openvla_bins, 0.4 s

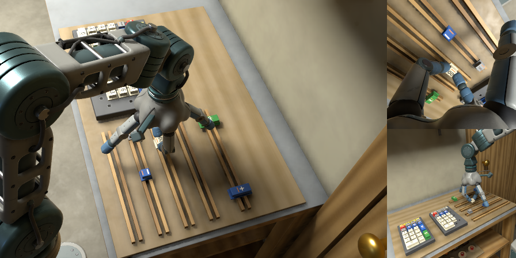R -72 20 953, -10 56 82, -33 -80 50, 14, tips 0 -17 157, 116 0 145, 0 16 157, -114 0 146. Camera 865, 10 -57 -82

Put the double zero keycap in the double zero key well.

83 88 142 143 123 131 0 128 128 128 125 128 130 128 128 128 131 128 130
